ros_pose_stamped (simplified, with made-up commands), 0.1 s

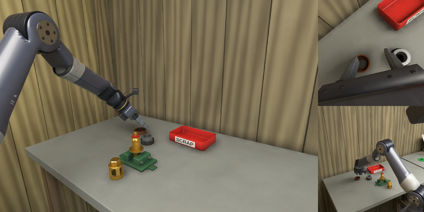R 693 -86 63, 48 -45 -75, -67 -74 2, 67. Base. Camera -58 -477 374, 89 37 -27, 37 -93 -3
pose: {position: {x: 0.6928, y: -0.0858, z: 0.0628}, orientation: {x: 0.874, y: -0.335, z: 0.325, w: 0.135}}
gripper: {position: 0.0673}
base: {forward: 0.0000, left: 0.0000, turn_left: 0.000}

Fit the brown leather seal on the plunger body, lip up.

pose: {position: {x: 0.7162, y: -0.0650, z: 0.0598}, orientation: {x: 0.890, y: -0.290, z: 0.332, w: 0.114}}
